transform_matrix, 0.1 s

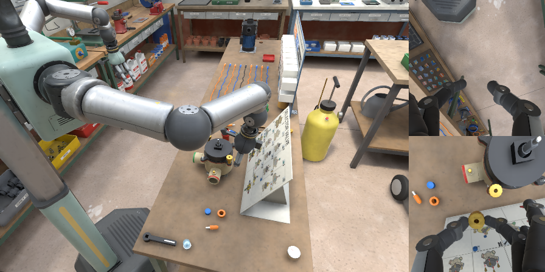R 453 -517 192, -3 20 -98, 92 39 5, 21, tips 0 -21 144, 23 78 146, 0 18 146, -23 78 145. L 456 301 286, 0 1 -100, -1 100 1, 32, tips 0 26 145, 23 -103 129, 0 -24 147, -23 -100 131. Base. Camera -65 -874 857, 52 55 -65, 69 -72 -5
right matrix: -0.389 0.921 -0.035 0.453 0.899 0.388 0.205 -0.517 0.202 0.049 -0.978 0.192; gripper: 0.021; thumb: 0.000 -0.021 0.144; index: 0.023 0.078 0.146; middle: 0.000 0.018 0.146; ring: -0.023 0.078 0.145
left matrix: -1.000 -0.006 0.003 0.456 -0.006 1.000 0.008 0.301 -0.003 0.008 -1.000 0.286; gripper: 0.032; thumb: 0.000 0.026 0.145; index: 0.023 -0.103 0.129; middle: 0.000 -0.024 0.147; ring: -0.023 -0.100 0.131
base: 0.000 0.000 0.000

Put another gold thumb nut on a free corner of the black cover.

right matrix: -0.567 0.821 -0.074 0.485 0.801 0.570 0.182 -0.493 0.191 0.044 -0.981 0.198; gripper: 0.006; thumb: 0.000 -0.010 0.141; index: 0.023 0.078 0.145; middle: 0.000 0.001 0.139; ring: -0.023 0.079 0.145
left matrix: -1.000 -0.006 0.003 0.455 -0.006 1.000 0.006 0.301 -0.003 0.006 -1.000 0.286; middle: 0.000 -0.024 0.146; ring: -0.023 -0.103 0.128
